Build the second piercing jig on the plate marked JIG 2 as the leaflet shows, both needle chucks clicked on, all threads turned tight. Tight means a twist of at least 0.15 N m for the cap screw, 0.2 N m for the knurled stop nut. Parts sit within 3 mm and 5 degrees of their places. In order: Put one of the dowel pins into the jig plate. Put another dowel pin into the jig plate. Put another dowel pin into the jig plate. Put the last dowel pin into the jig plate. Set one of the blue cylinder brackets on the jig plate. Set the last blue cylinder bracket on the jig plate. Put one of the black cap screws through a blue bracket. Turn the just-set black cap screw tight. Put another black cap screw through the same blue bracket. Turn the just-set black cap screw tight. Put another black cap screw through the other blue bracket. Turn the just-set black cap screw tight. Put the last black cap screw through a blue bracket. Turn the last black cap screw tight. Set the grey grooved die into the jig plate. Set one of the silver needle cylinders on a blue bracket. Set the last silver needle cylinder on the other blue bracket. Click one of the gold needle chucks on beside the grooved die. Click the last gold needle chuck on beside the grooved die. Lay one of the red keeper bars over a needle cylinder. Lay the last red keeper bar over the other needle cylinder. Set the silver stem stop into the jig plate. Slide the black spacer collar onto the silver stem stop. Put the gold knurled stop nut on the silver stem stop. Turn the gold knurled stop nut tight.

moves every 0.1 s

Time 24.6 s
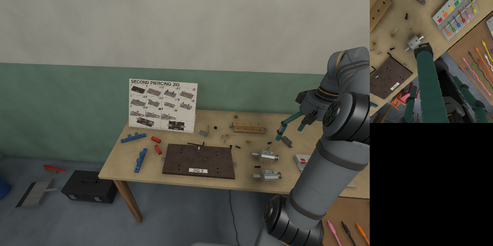C541 R608617354500600499600500491128e579548304

hold
B505500500
B516500500
B525500500
B525500500
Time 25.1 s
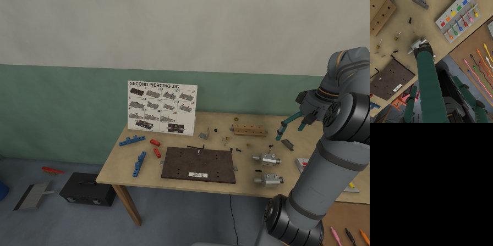C541 R608617354500600499600500491128e579548301

B514500500
hold
hold
hold
hold
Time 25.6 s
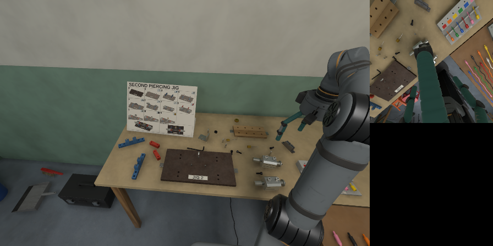C541 R608617354500600499600500491128e579548304

hold
hold
R501503504500495500500
R502508510500490500460
R504514517500483500460
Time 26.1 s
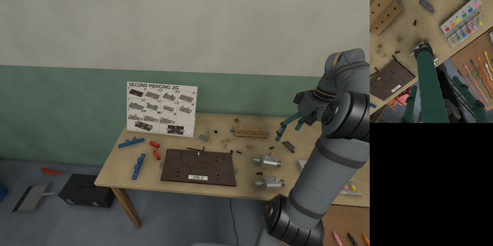C541 R609618356500600499600500499127e580549305

R506519522500476500460
R507522526501471500460
R507523528501469500460
R507523528501469500460
R507523528501469500460
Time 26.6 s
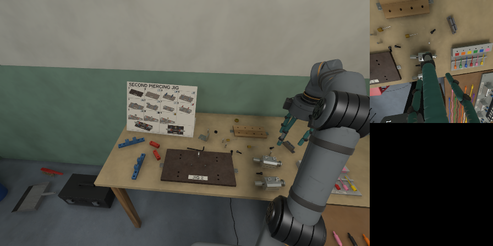C541 R612632371500600499584501555082e586555318

R507523529502469499460
R507523529502469500462
R507521526501472500500
R506518523501475500500
R504514518502481499500
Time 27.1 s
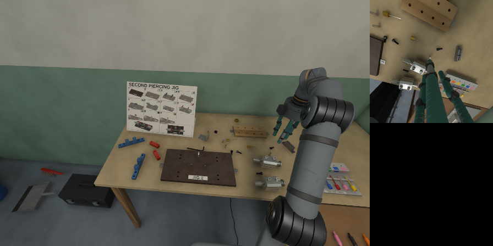C541 R616643385499600499544501590040e591566331

R503509513502487499500
R502505508501492500500
R501503504500496500500
hold
hold
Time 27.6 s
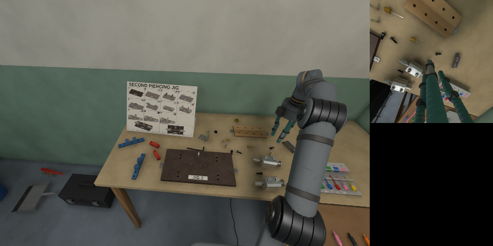C541 R616645388500600500535500594040e592570335

hold
R501500500
hold
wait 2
R500503499
R500508499
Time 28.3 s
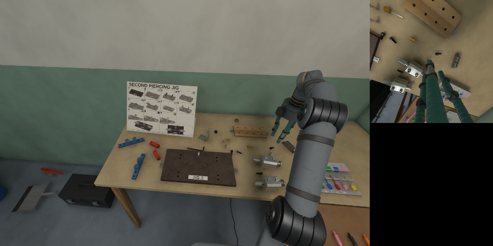C541 R617646388500600500535500594040e592570334

R500524498
R500538498500499500500
R499538498
R500529499
R500517499
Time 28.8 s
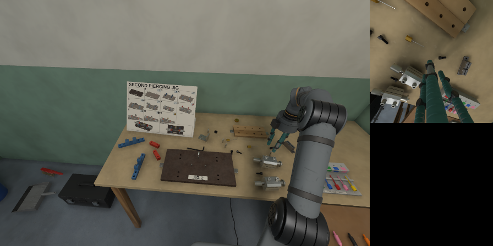C541 R616663387500600499534501594040e594572335

R500508499
hold
R500500500
hold
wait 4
R498507498499500500484
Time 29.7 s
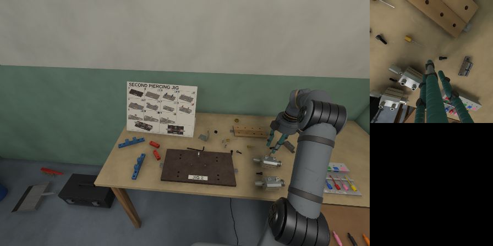C541 R616664387500600500534500594040e594572335

R497513496
R497516497
R498516497
R499512499
R500506500
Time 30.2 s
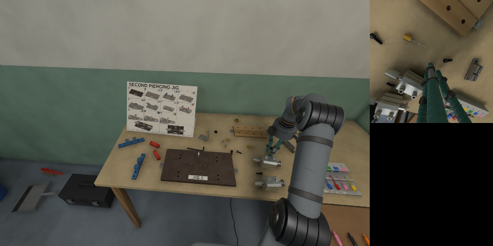C541 R615672385500600499534501594024e594574336

hold
hold
R500500500
R500500500500500500476
hold
hold
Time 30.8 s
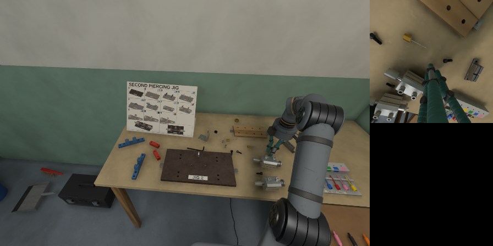C541 R615672385500600499534501594015e594574336

hold
hold
hold
hold
hold
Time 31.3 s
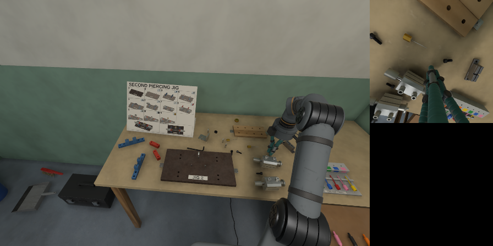C541 R615672385500600499534501594007e594574336

hold
hold
R500491500
R498481500
R489474498
R476474496
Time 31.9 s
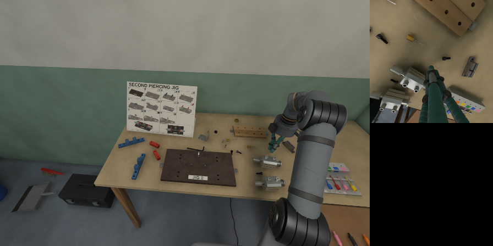C541 R613665385500600500534501594007e592570334

R458484493
R446496491
R441501490
R441502489
R441502489
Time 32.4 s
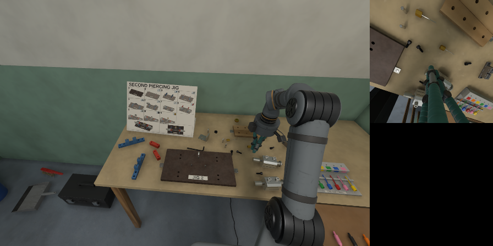C541 R586661380501600500534500594007e576560329

R440502490
R440502490
R441502490
R445501490
R450502491
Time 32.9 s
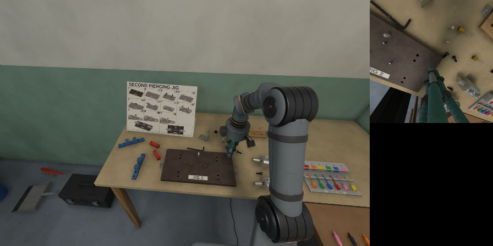C541 R554662375501600499534500594007e559556326

R463506494
R477509496
R489509498
R497506499
hold
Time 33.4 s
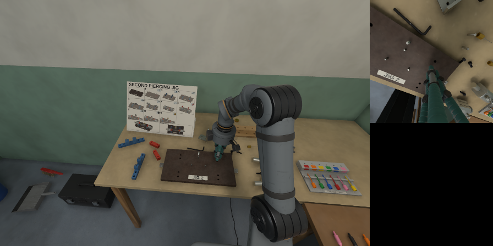C541 R542666373500600499534501594006e552556328

hold
hold
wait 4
R500501501
R500502502500499500500
R500503502
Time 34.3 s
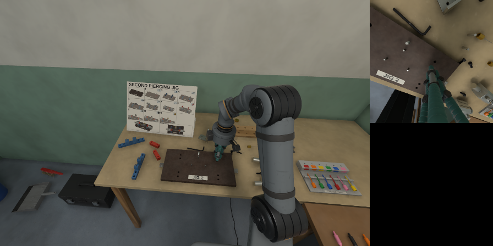C541 R542667373500600499533501594006e552556328

R500504500
R500505500
R500505500
R500505500
R500506500
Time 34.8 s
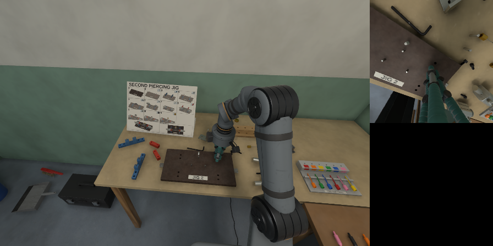C541 R542669373500600499533501594006e552557330

R500506501
R500506501
R500506501
R500500500500500500500
hold
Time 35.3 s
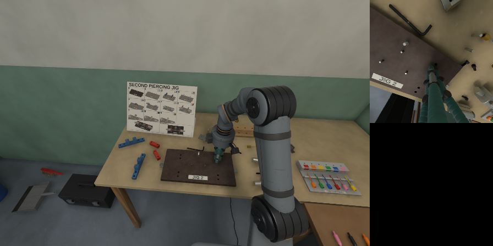C541 R542671373500600499533501594006e552558331

hold
hold
hold
hold
R500500500500500500510
hold
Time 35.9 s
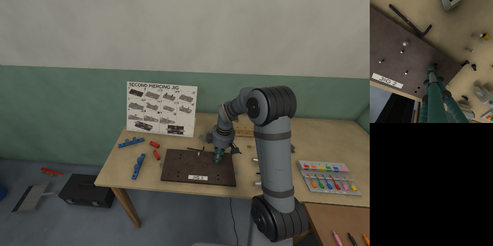C541 R542671373500600499533501594007e552558330

hold
hold
hold
R500494501
R500486501
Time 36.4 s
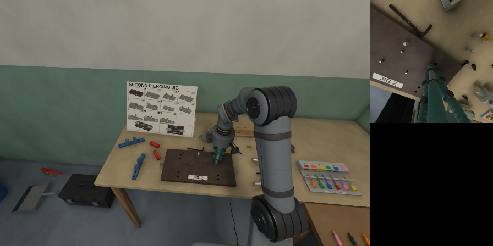C541 R542670373500600499533501594017e552558330

R504479505500498500500
R509476513500496500523
R517485527500493500500
R523499539500489500500
R526506542500488499500
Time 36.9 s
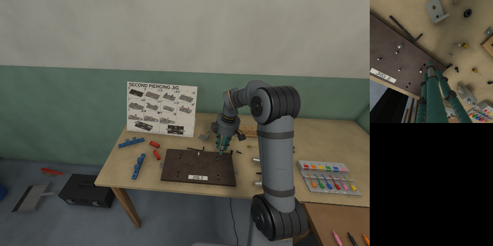C541 R549662384500600499523501597033e555560334

R524506538501489499500
R518504529501492500500
R513503521501494500500
R508503514
R503502507501498499500
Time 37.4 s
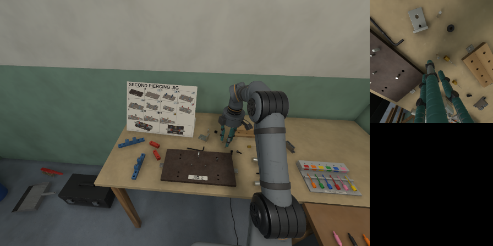C541 R558664398500600499509501600040e559569344

R501500503
hold
hold
hold
hold
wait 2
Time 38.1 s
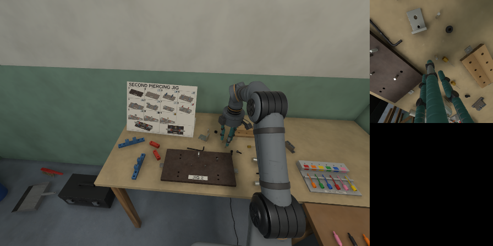C541 R558664399501600500508500600040e559569344

R500507499500500501484
R499514498
R499517498
R499515499
R500511499
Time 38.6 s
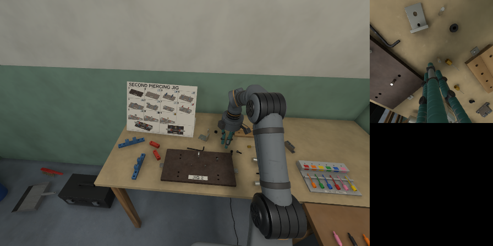C541 R558671398500600499508501600024e559571346

R500506499
hold
R500500500
hold
R501500500500500500476
hold
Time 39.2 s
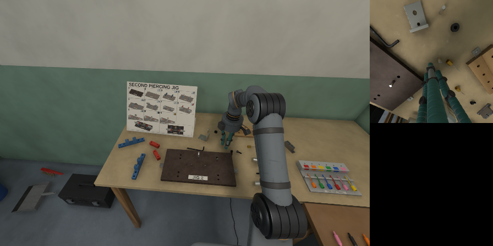C541 R558672398500600500508500600022e559571346

hold
hold
hold
hold
hold
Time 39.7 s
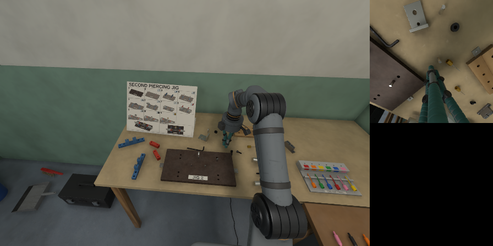C541 R558672398500600500508500600007e559571346

hold
hold
hold
R500491500
R499482497
R494479484
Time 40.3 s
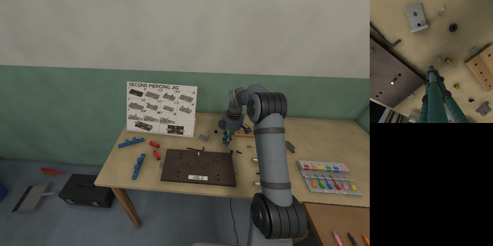C541 R558668398500600500508500600007e559570344

R487482469
R483488456
R480496448
R479500445
R479500446
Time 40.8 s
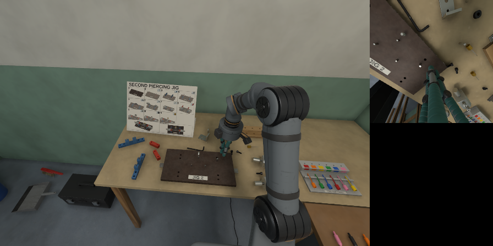C541 R549663375500600501508499600007e556555326

R480499449
R482500454
R487505466
R492509479
R496508491
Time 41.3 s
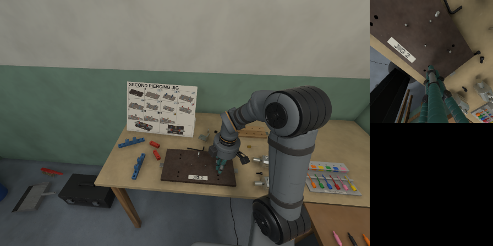C541 R541665353500600501508499600007e554549313

R498506497
hold
hold
hold
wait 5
R500500501
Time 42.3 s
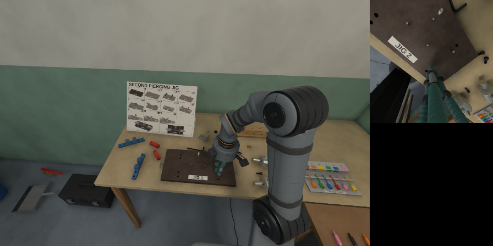C541 R540666353500600500508500600007e554550314

R500502501499500500500
R500504500
R500505500
R500506500
R500506500
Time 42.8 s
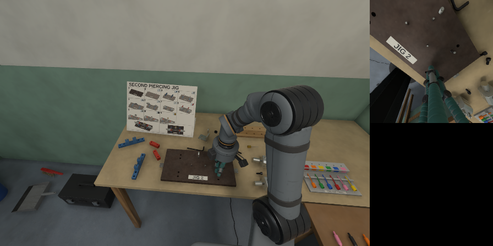C541 R540668353500600499508501600007e553551316

R500506501
R500505501
R500505501
R500506501
R500505501
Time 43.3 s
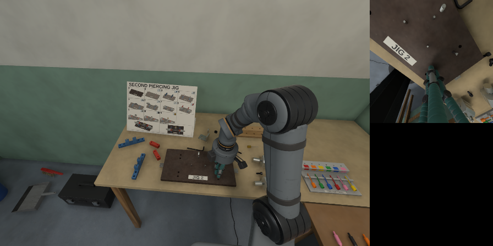C541 R540671353500600499508501600007e552552318

R500500500
hold
hold
hold
hold
hold
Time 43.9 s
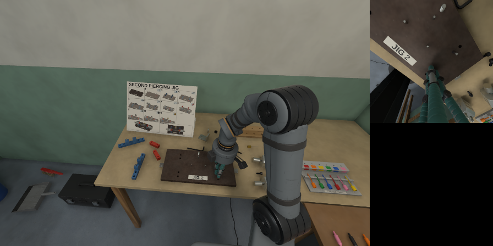C541 R540671353500600499508501600007e552551318

R500500501500500500510
hold
hold
hold
R500498500
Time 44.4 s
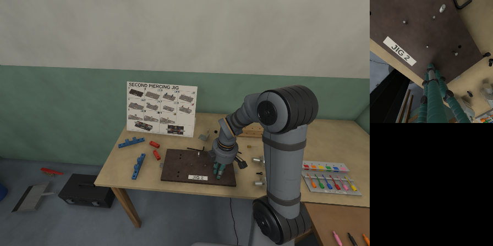C541 R540671353500600499508501600017e552552318

R500490500
R501482503
R503476511500497500500
R507478523500493500523
R511489539500490500500
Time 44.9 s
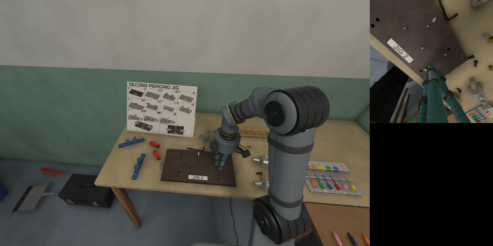C541 R542661360500600499501501600020e555550315

R514500551500487499500
R515505555500485499500
R515505555501485500500
R516504554501485500500
R515504553502485500500
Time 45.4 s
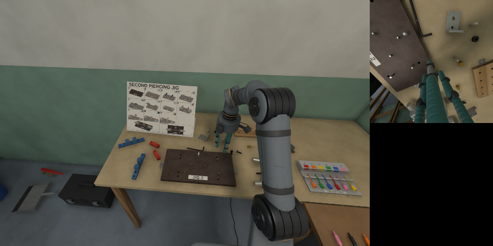C541 R550663389500600498474502596040e556562336

R513504549502487500500
R512503542502489499500
R509502531502491499500
R506502522501494500500
R503501513501497500500
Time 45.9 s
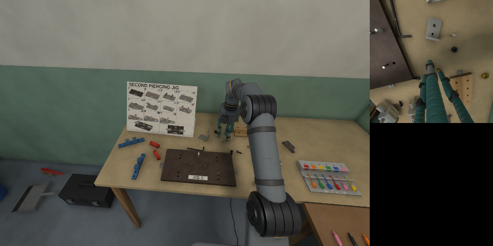C541 R555664407500600499458501591040e557575350

R501501507
hold
hold
R501500500
hold
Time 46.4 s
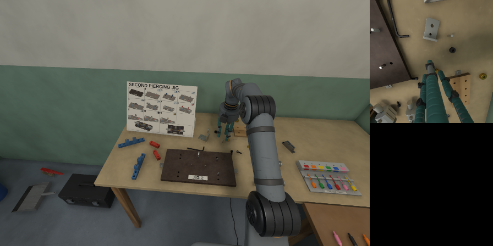C541 R556664408501600500458501591040e557577351

R500500500
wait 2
R500507499500499500484
R501514499
R501517499
R500515500
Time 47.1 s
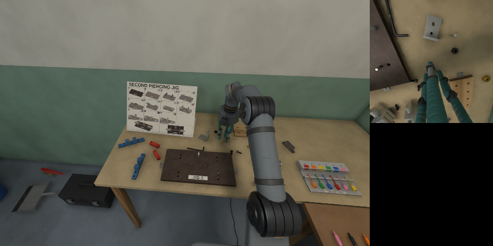C541 R556669408501600500457501590027e557578351

R499510500
R500506500
hold
hold
hold
R500500500500500500476
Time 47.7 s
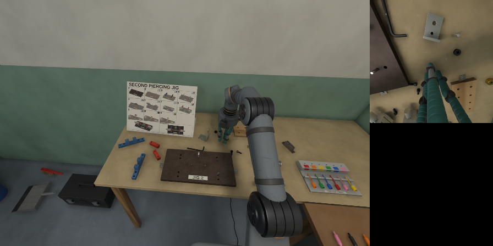C541 R556672408500600500457501590024e557579352

hold
hold
hold
hold
hold
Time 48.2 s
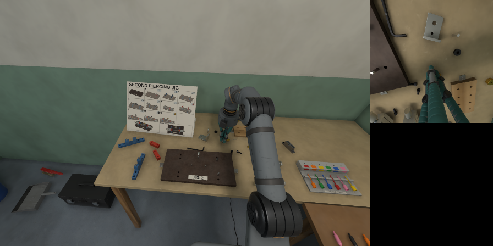C541 R556672408500600500457501590007e557579352

hold
hold
hold
hold
R500490500
R497480498
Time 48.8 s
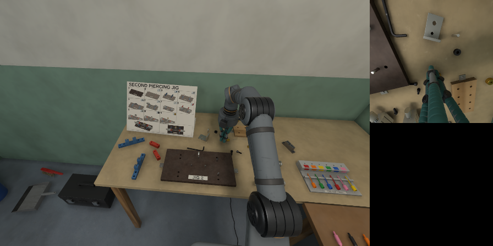C541 R556670408500600500457500590007e557578352

R482478490
R465483482
R452491476
R446497473
R444499472
